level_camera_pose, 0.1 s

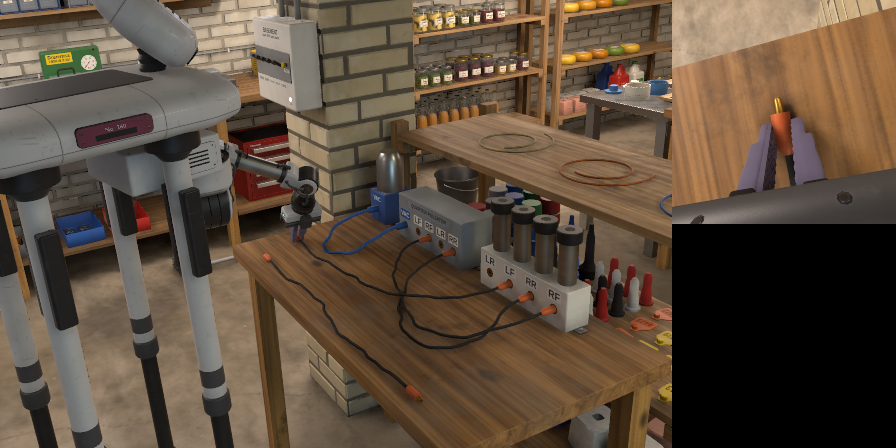R -170 843 1990, -21 90 38, 89 2 45, 15. Base. Camera 858, -2 38 93, 100 6 0
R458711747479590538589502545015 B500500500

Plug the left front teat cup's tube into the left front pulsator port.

R458709747480591537590502543000
